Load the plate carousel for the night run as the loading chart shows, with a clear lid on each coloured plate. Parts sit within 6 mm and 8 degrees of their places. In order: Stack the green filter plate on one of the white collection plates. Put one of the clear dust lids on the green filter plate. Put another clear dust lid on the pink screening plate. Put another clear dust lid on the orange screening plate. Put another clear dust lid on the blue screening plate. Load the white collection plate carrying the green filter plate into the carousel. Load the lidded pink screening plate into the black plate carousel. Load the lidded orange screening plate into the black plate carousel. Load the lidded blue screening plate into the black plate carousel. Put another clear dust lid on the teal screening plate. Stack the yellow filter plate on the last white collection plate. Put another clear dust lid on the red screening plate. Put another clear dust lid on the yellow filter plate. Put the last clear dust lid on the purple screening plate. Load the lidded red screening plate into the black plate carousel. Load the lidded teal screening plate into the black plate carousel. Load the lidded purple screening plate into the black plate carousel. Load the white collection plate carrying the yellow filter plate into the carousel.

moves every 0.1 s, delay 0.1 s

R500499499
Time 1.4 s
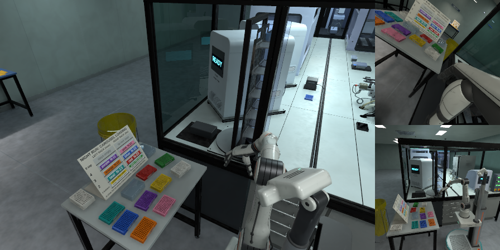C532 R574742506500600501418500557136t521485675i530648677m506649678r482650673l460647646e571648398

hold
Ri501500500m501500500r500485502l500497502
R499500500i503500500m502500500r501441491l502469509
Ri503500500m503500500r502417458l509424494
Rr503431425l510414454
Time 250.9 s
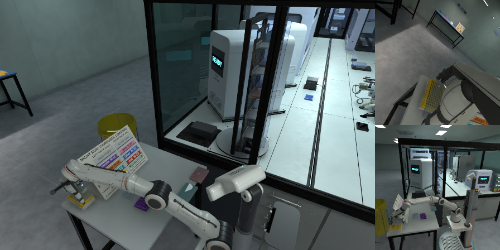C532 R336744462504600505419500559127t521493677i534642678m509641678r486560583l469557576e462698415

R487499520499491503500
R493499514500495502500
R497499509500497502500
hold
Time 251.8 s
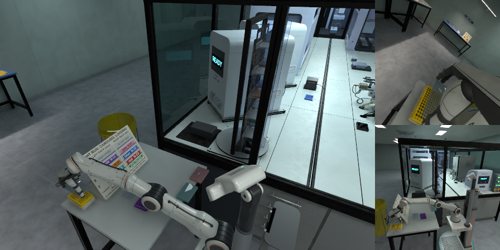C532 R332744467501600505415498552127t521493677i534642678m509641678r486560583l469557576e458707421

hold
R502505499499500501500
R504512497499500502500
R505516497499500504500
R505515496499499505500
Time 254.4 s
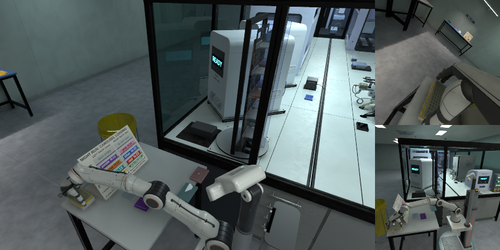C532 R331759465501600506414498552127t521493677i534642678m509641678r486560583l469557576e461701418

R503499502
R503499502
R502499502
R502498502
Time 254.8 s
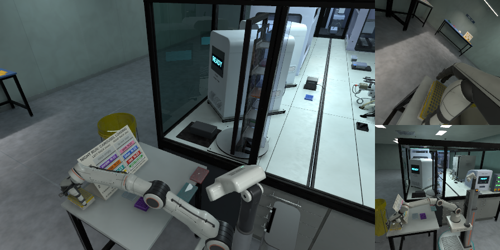C532 R332759465501600506414498552127t521493677i534642678m509641678r486560583l469557576e461700419

hold
hold
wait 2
R502499501
R503499501
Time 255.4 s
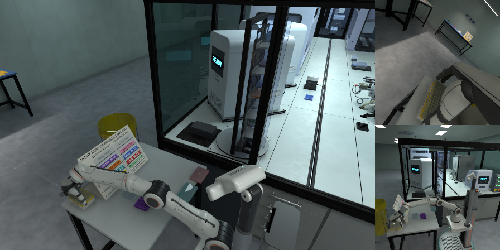C532 R332759466501600506414498552127t521493677i534642678m509641678r486560583l469557576e462700419

R503499502
hold
hold
hold
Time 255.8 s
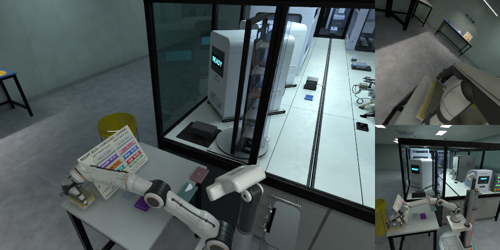C532 R333759466501600506414498552127t521493677i534642678m509641678r486560583l469557576e462699419

hold
R509499494500498500500
R517500489500496500500
R522499486500495500500t501504501
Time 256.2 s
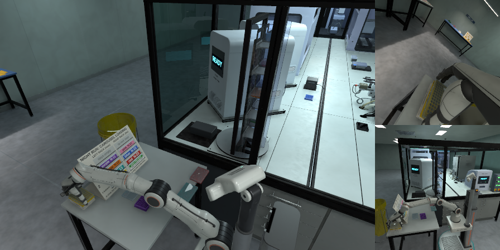C532 R335759465501600506413498550127t521493677i534642678m509641678r486560583l469557576e466694417

R524500485499494500500
R526499484499493499500
R526499486499493499500
R526499486499492500500
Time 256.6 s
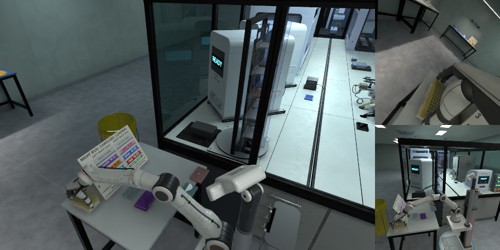C532 R345759458501600506409498541127t522493677i534642678m509641678r486560583l469557576e476682414

R527499487499491500500
R526499487499491499500
R524499488499492499500
R524499488499492500500t499504500
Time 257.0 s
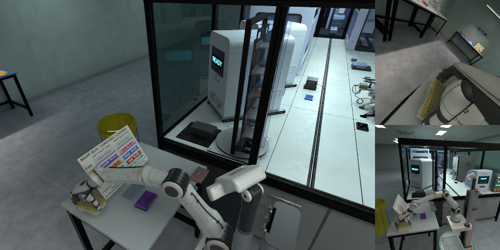C532 R356759452500600506404498528127t522493677i534642678m509641678r486560583l469557576e487674412

R523499489499491500500
R523499489499491499500
R522499489499491499500
R522499489499491499500
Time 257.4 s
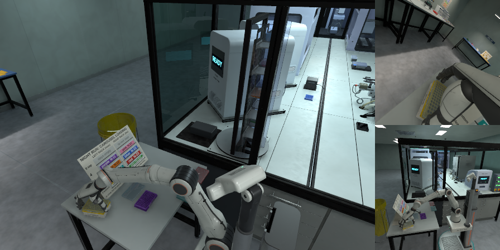C532 R366759447499600506401498515127t522493677i534642678m509641678r486560583l469557576e495669410

R521499490499491499500
R521499490499492500500
R521499490499492500500
R520499491499491499500
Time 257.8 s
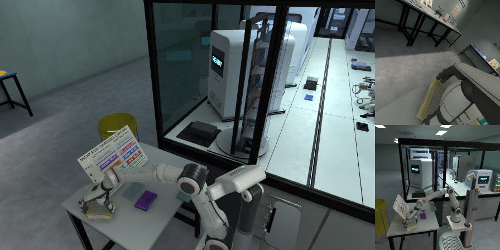C532 R375759443498600506400498502127t522493677i534642678m509641678r486560583l469557576e503666408

R520499491499491499500
R520499490499491499500
R520498491499491499500
R520499491499491499500
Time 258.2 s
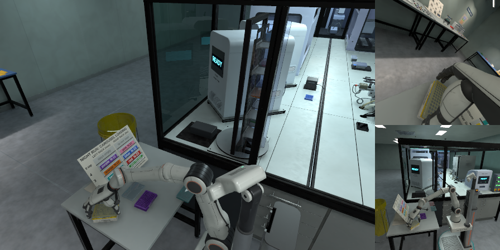C532 R383759439497600506401498488127t521493677i534642678m509641678r486560583l469557576e509664407

R520499491499492499500
R520499491499492499500
R519499492500491500500
R519500492500491500500
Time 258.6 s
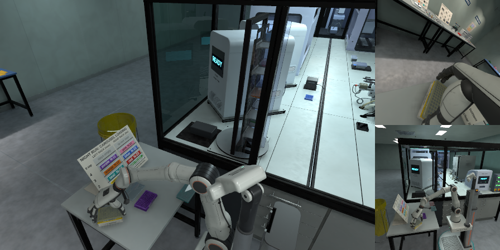C532 R392759435497600505403498475127t521493677i534642678m509641678r486560583l469557576e515662405

R520499491499491499500
R520499491499491499500
R519499491499492499500
R520499492499492499500
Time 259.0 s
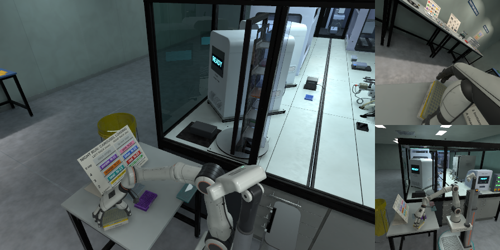C532 R401759430496600505408498460127t521493677i534642678m509641678r486560583l469557576e520661403

R520499492499491499500
R520499492499491499500
R520499491500491499500
R520499491500491499500
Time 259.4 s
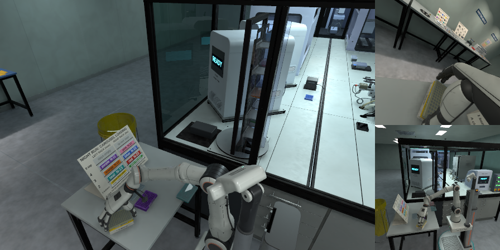C532 R408759427495600504414498449127t521493677i534642678m509641678r486560583l469557576e524660401

R520500491499491499500
R521500492499491499500
R521499491500491499500
R521499491500492499500
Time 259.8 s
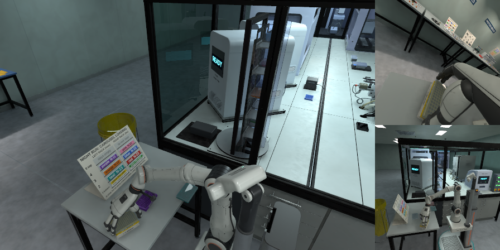C532 R418759423494600504423498437127t521493677i534642678m509641678r486560583l469557576e529660399

R522500491499492499500
R522500491499491499500
R523499490499491498500
R524499489500491498500
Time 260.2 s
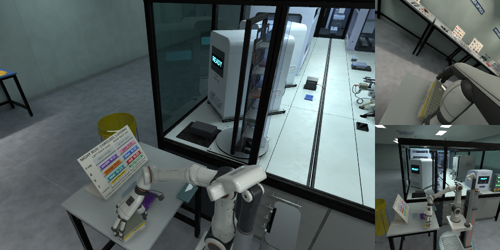C532 R427759419494600503431498428127t521493677i534642678m509641678r486560583l469557576e534660396

R525500489500491499500
R525500488499492499500
R526499488499492499500
R526499488500492499500
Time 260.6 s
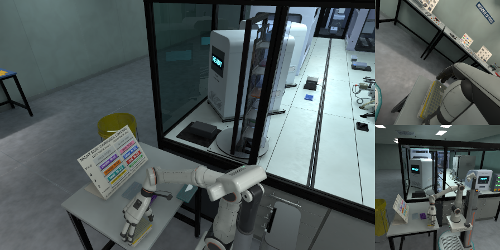C532 R437759414494600502441498420127t521493677i534642678m509641678r486560583l469557576e541660392

R525500489500493498500
R515500494499496498500
R505500499
hold
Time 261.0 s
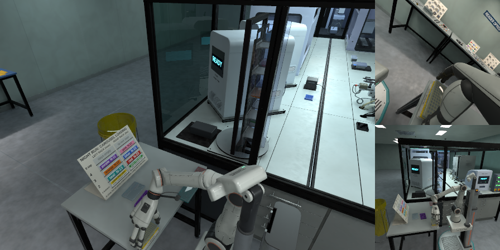C532 R446759410494600502448498415127t521493677i534642678m509641678r486560583l469557576e545661389

hold
hold
hold
R500500501
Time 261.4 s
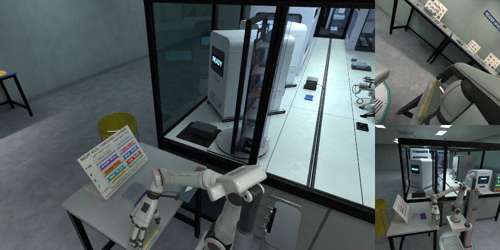C532 R446759410495600501448498415127t521493677i534642678m509641678r486560583l469557576e544661389

hold
hold
hold
R510500495500498500500
R519500490500497500500
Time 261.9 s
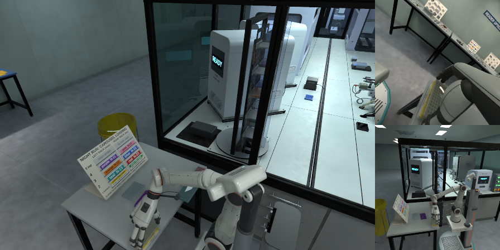C532 R446759410495600501448498415127t521493677i534642678m509641678r486560583l469557576e545661389

R520499490500498500500
R516499492500499500500
R511500494
R508500496
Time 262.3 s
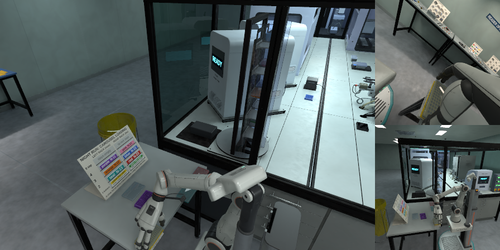C532 R454759406494600502450498413127t521493676i534642678m509641678r486560583l469557576e552663384

hold
hold
hold
R501499500t500502500m500498500
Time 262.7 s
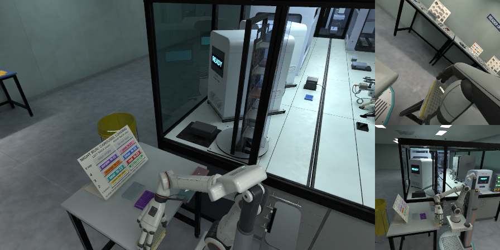C532 R455759405494600501450498413127t521493677i534642678m509641678r486560583l469557576e553663384

Rt501500500m500499500
Rt500499500i500501500m500501500
Rt500498500i500502500m500502500
Rt500498500i500503500m500503500
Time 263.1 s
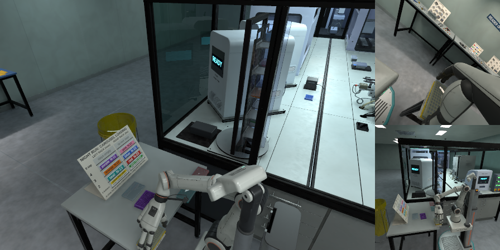C532 R455759405495600501450498413130t522491676i534643678m509642678r486560583l469557576e553663383

Rt500497500i500503500m500504500r500500501
Rt500497500r500499503l500499502
hold
Rr500500503l500500502
